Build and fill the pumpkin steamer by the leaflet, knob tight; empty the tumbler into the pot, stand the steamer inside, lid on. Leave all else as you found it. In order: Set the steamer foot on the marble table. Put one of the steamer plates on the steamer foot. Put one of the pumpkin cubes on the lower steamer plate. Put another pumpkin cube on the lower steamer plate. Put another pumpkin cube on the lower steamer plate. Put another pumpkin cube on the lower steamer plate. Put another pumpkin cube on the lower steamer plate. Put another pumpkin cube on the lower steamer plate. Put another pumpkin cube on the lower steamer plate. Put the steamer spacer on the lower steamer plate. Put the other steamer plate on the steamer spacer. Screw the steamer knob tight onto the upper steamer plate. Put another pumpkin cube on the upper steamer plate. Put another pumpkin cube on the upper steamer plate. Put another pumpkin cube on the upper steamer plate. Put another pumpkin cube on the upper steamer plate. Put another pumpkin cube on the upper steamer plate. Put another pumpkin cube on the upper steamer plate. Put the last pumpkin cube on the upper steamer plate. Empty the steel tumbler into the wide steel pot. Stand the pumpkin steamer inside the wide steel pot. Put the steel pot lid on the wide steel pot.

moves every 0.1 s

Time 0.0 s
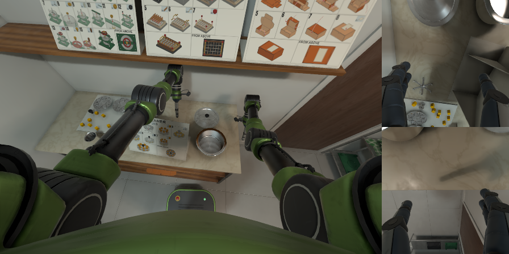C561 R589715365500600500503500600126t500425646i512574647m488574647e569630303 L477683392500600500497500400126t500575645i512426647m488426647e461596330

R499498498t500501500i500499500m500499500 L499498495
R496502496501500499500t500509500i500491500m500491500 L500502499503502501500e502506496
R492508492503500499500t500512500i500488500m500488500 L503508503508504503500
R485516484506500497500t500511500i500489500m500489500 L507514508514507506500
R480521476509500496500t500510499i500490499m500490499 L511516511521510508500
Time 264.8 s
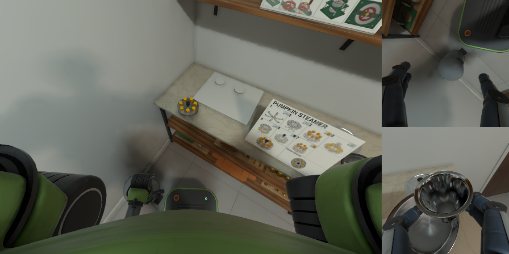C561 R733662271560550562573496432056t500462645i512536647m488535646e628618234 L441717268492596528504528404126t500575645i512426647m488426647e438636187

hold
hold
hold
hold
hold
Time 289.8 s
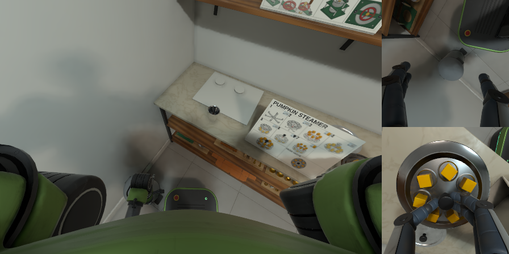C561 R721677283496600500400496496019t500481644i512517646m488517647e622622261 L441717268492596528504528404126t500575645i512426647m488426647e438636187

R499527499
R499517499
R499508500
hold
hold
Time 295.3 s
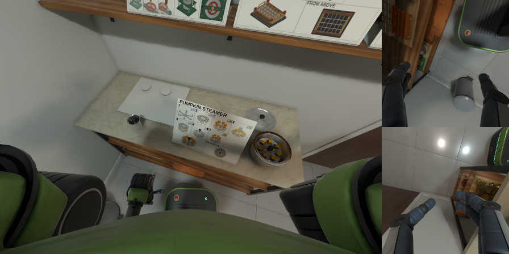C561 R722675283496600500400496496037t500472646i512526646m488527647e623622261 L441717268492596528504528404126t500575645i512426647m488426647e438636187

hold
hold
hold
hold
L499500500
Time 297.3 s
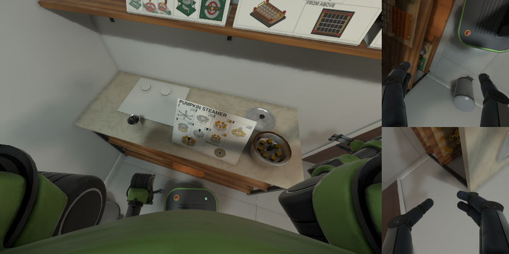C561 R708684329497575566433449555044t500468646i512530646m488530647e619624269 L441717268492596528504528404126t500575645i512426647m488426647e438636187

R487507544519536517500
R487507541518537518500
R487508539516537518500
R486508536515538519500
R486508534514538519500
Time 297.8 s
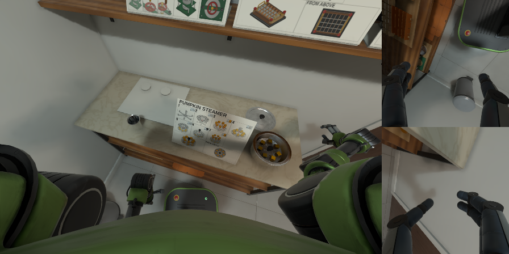C561 R704687345516560579476425562044t500468646i512530646m488530647e614626274 L441717268492596528504528404126t500575645i512426647m488426647e438636187

R485507532513538519500
R484506530511538519500
R482504528510539519500
R481501527510539519500
R478498526509539519500
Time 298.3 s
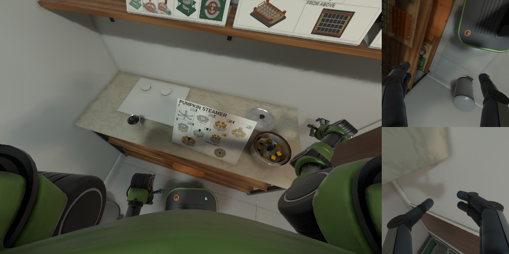C561 R699690358543555572528416547044t500468646i512530646m488530647e608628280 L441717268492596528504528404126t500575645i512426647m488426647e438636187

R476496525509539519500
R473494523508540520500
R472493521508540520500
R469492519507539520500
R467492517507539520500
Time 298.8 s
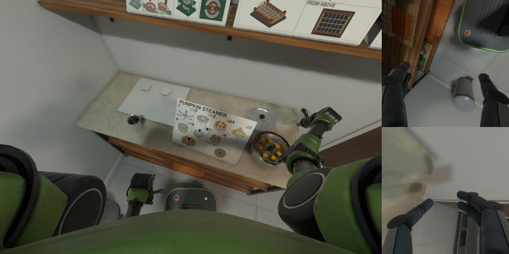C561 R690688367562562548567426509044t500468646i512530646m488530647e602629286 L441717268492596528504528404126t500575645i512426647m488426647e438636187

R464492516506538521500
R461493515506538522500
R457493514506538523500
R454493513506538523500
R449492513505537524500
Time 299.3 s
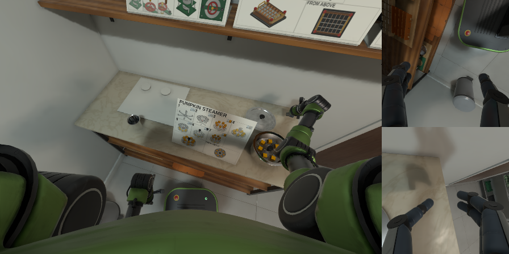C561 R673686374558580518578453458044t500468646i512530646m488530647e597628292 L441717268492596528504528404126t500575645i512426647m488426647e438636187

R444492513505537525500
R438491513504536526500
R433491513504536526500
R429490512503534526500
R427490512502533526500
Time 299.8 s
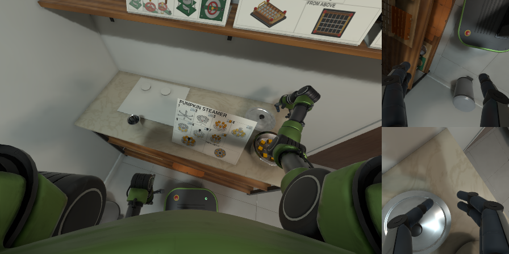C561 R647683379530595500557482420044t500468646i512530646m488530647e591630295 L441717268492596528504528404126t500575645i512426647m488426647e438636187

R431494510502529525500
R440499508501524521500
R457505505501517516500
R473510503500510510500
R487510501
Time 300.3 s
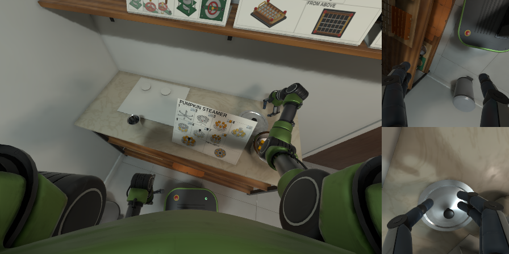C561 R626683383504600497533495406044t500468646i512530646m488530647e585633294 L441717268492596528504528404126t500575645i512426647m488426647e438636187

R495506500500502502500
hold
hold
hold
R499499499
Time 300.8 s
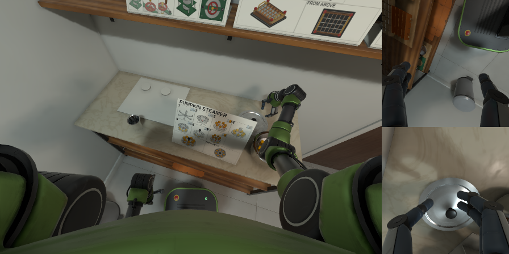C561 R624685383501600496531496405044t500468646i512530646m488530647e584633294 L441717268492596528504528404126t500575645i512426647m488426647e438636187

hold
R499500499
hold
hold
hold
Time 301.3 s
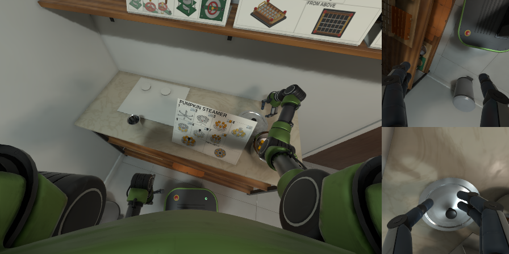C561 R623686383501600496531496405044t500468646i512530646m488530647e584634294 L441717268492596528504528404126t500575645i512426647m488426647e438636187

R495499497501494500500
R491498495501488500500
R484498491500479500500
R478498488500472500500
R474499486500466500500
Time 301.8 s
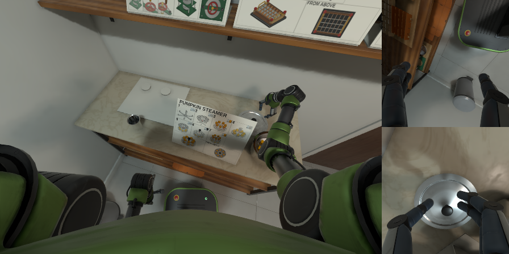C561 R619685381502600497548497413044t500468646i512530646m488530647e583635293 L441717268492596528504528404126t500575645i512426647m488426647e438636187

R473498486500464500500
R473498486500464500500
R475498486500466500500
R479498488500472501500
R484498491500480501500
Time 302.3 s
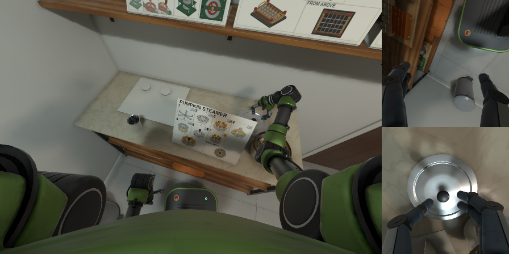C561 R609685376503600499584496445044t500468646i512530646m488530647e581637291 L441717268492596528504528404126t500575645i512426647m488426647e438636187

R491498495500488501500
hold
hold
R499499499
hold
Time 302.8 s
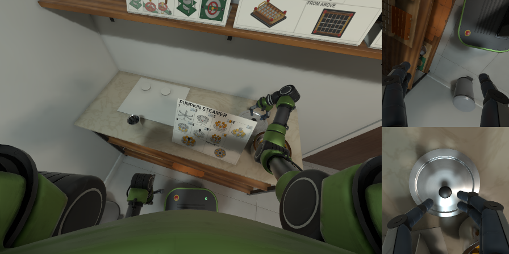C561 R607685375503600499589497455044t500468646i512530646m488530647e580637292 L441717268492596528504528404126t500575645i512426647m488426647e438636187

hold
R499506499
R499514499499500499500
R499524499
R500530499
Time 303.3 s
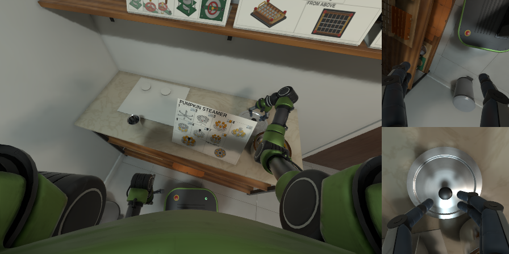C561 R607689375503600498589496455044t500468646i512530646m488530647e580637292 L441717268492596528504528404126t500575645i512426647m488426647e438636187

R500528498
R500522498
R499512499
R499506499
hold
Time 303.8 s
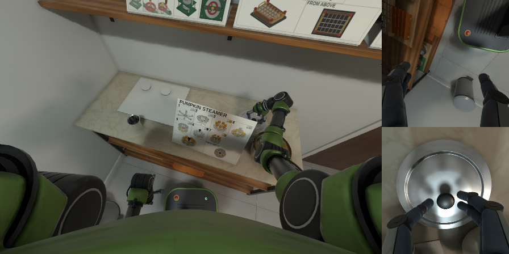C561 R607697375503600498589496455044t500468646i512530646m488530647e580637292 L441717268492596528504528404126t500575645i512426647m488426647e438636187

hold
hold
Rt500504500i500496500m500496500
Rt500505500m500495500
Rt500505500i500496500m500495500
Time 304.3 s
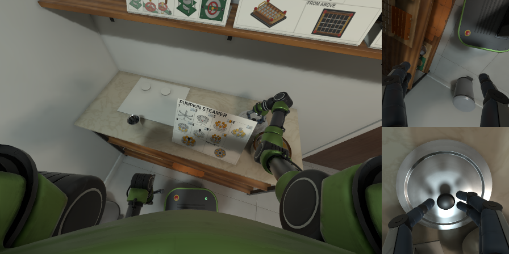C561 R607698375503600498589496455039t500471646i512528646m488528647e580637292 L441717268492596528504528404126t500575645i512426647m488426647e438636187

Rt500505500i500496500m500495500
Rt500505500i500496500m500495500
Rt500505500i500496500m500495500
Rt500500499i500496500m500495500
Rt500502499i500500501m500499499
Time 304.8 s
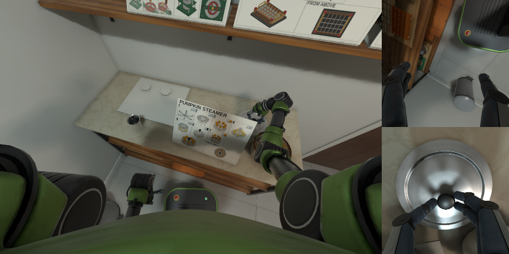C561 R607698375503600498589496455030t500476646i512524646m488523647e580637292 L441717268492596528504528404126t500575645i512426647m488426647e438636187

Rt500514496i500492498m500490497
Rt500526489i500483494m500482493
R499497499t500533484i500476490m500475490
R500491499t500530485i500475490
R500482499m500474490
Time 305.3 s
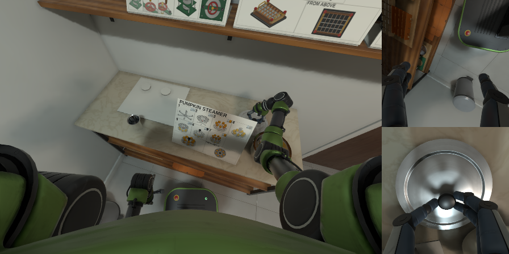C561 R607697374503600498589496455026t500479644i512523646m488522646e580637291 L441717268492596528504528404126t500575645i512426647m488426647e438636186

R501467500500501500500
R502455500500503500500
R507446500500509499500
R511444498500514498500
R514448490500517498500
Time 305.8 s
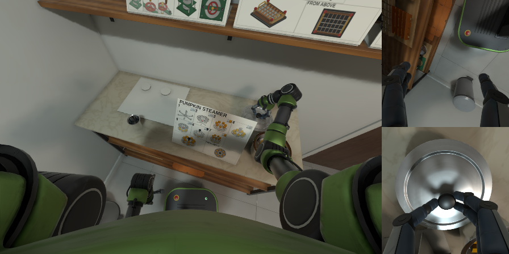C561 R609680375504600498585495448026t500479644i512523646m488522646e581637292 L441717268492596528504528404126t500575645i512426647m488426647e438636186

R512456483499517499500
R509468479499514500500
R505479481499510500500
R502489487
Ri500474489m500474489
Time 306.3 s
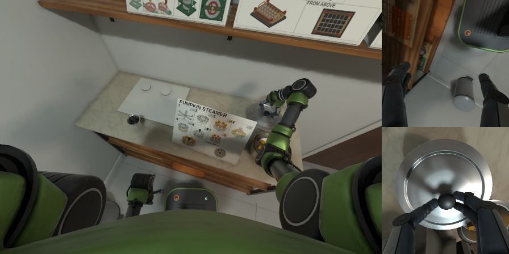C561 R613668368504600496574494433026t500479644i512523646m488522646e581639288 L441717268492596528504528404126t500575645i512426647m488426647e438636187

hold
hold
R500498491500503500500
R501497481500505500500
R502496466500510500500
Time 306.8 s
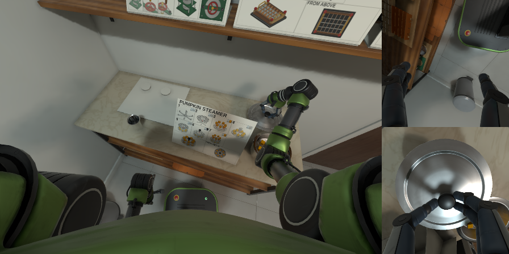C561 R613667366504600496572494431026t500479644i512523646m488522646e581640286 L441717268492596528504528404126t500575645i512426647m488426647e438636186

R503494453500513500500
R504491442500517500500
R505489435500519500500
R503488431499521500500
R502489430499521499500
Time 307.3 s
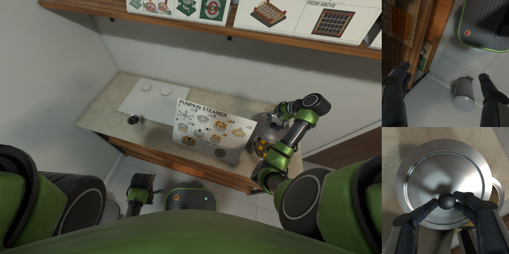C561 R615665346503600496557495418026t500479644i512523646m488522646e576648271 L441717268492596528504528404126t500575645i512426647m488426647e438636187

R498490434499520499500
R496493441499518500500
R495502454499515500500
R495512467499511500500
R496518480
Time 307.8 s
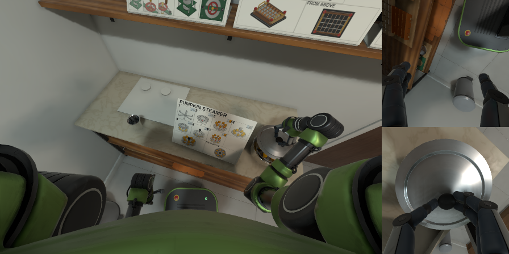C561 R614664322502600494533494406026t500479644i512523646m488522646e568654257 L441717268492596528504528404126t500575645i512426647m488426647e438636187

R498518490t500528487
R499513496500501500500
hold
hold
hold
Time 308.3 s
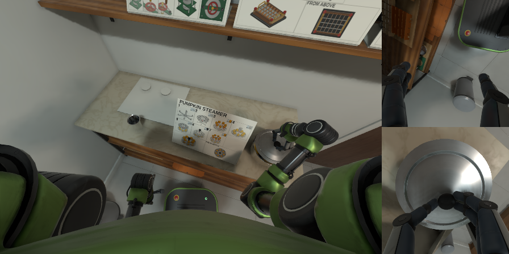C561 R613669319502600494530494405026t500479644i512523646m488522646e564655253 L441717268492596528504528404126t500575645i512426647m488426647e438636187

hold
R499504500
R499509500
R499514500
R499515500
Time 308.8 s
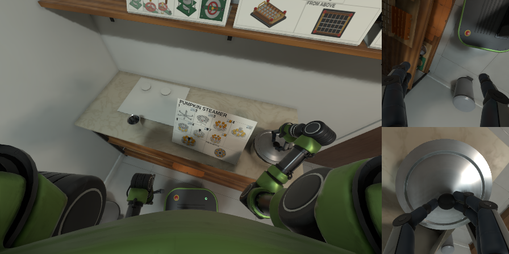C561 R613672319502600494531494405026t500479644i512523646m488522646e563655252 L441717268492596528504528404126t500575645i512426647m488426647e438636187

R499513500
R499509500
R499505499
hold
Ri500473488
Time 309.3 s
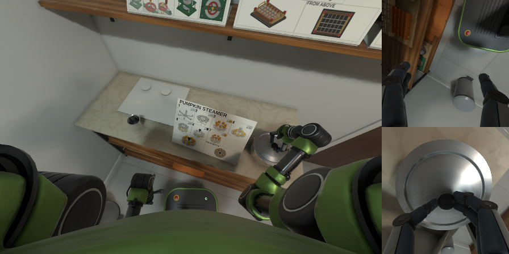C561 R613675319502600494531494405026t500479644i512523646m488522646e562655251 L441717268492596528504528404126t500575645i512426647m488426647e438636187

hold
hold
R499502499t500515495i500486495m500486496
Rt500501500i500500501m500499500
Rt500499500i500501500m500501500
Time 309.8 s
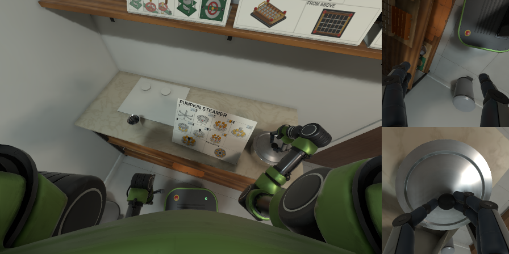C561 R613675319502600494531494405027t500478645i512523646m488522646e562655251 L441717268492596528504528404126t500575645i512426647m488426647e438636187

Rt500498500i500502500m500503500
Rt500497500i500503500m500503500
Rt500493500i500507500m500508500
Rt500492500i500507500
Ri500504500m500505500
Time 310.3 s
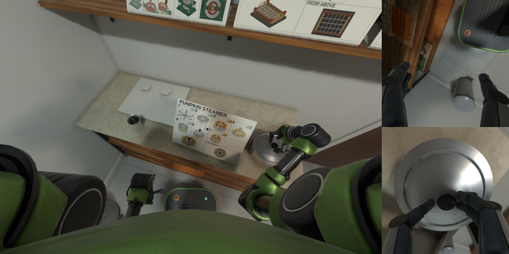C561 R613676319502600494531494405041t500471645i512530647m488529647e562655250 L441717268492596528504528404126t500575645i512426647m488426647e438636187

Rt500497501
hold
R500498500
R500496500
R500495500
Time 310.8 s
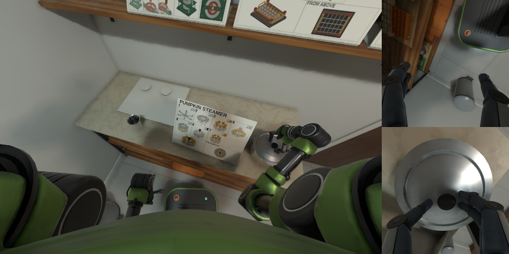C561 R613676319502600494531494405046t500468646i512531647m488531647e562655251 L441717268492596528504528404126t500575645i512426647m488426647e438636187

hold
hold
hold
hold
R499497499 L500498499
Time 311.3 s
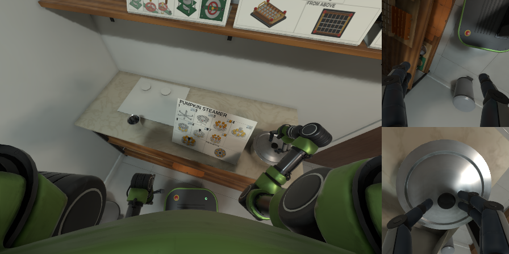C561 R613675319502600494530494405046t500468646i512531647m488531647e562655251 L441717268492596528504528404126t500575645i512426647m488426647e438636187

R499491499e501492501 L500492499e500492500
R499483500e500483501 L500484499e500484500
R500474500e501476501 L500475500e500476500
R500467500e502473502 L499468500e500472499
R500468499e502472502 L499468500e500472499
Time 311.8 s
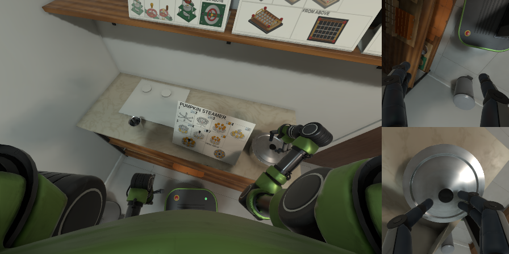C561 R613674319502600494531494405046t500468646i512531647m488531647e563654251 L441717268492596528504528404126t500575645i512426647m488426647e438635187

R500469499e501472501 L499469499e500472499
R499471499e501472501 L500472499e500472500
R499472500e500472501 L500473499e500472500
R499473500e500472500 L500473500e500472500
R500474500e500472500 L499474500e500473500
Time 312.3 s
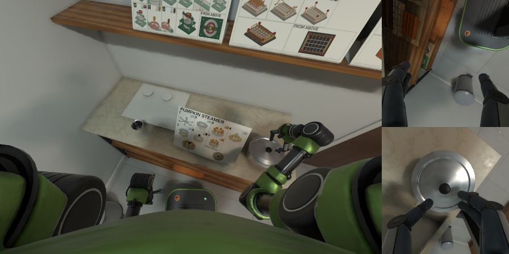C561 R613673319502600494531494405046t500468646i512531647m488531647e563655252 L441716268492596528504528404126t500575645i512426647m488426647e438635187

R500477499e499473499 L499478500e500474501
R500485499e498479498 L500486499e500480501
L500493499
hold
hold
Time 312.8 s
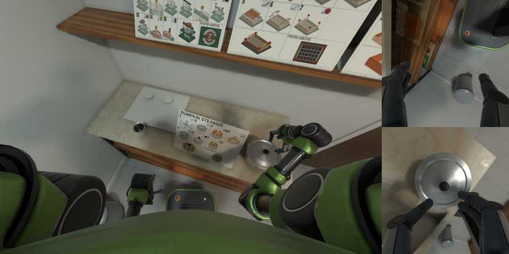C561 R613675319502600494531494405046t500468646i512531647m488531647e562655251 L441718268492596528504528404126t500575645i512426647m488426647e438636187

hold
hold
hold
hold
hold
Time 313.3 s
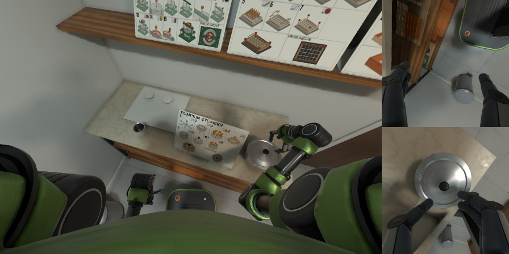C561 R613675319502600494531494405046t500468646i512531647m488531647e562655251 L441717268492596528504528404126t500575645i512426647m488426647e438636187

hold
R499499500
hold
hold
hold
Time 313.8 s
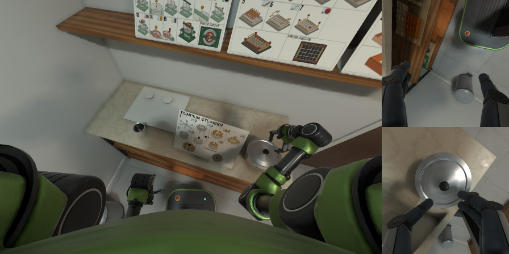C561 R613675319502600494530494405046t500468646i512531647m488531647e562655251 L441717268492596528504528404126t500575645i512426647m488426647e438636187

hold
hold
hold
hold
hold
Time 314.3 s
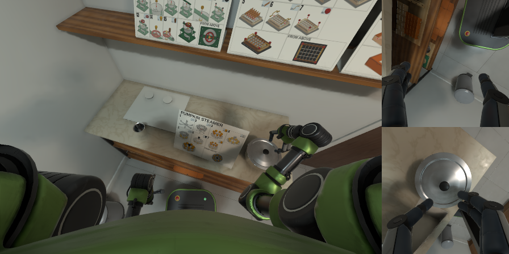C561 R613675319502600494531494405046t500468646i512531647m488531647e562655251 L441717268492596528504528404126t500575645i512426647m488426647e438636187

done
